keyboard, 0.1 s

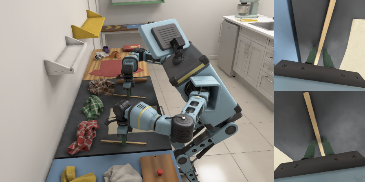R -87 786 1432, 0 100 2, 27 -2 96, 28. L -96 787 925, 0 100 0, 13 0 99, 24. Base. Camera 1600, -2 46 89, 100 4 0

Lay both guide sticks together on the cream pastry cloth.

R> x4 L> x4
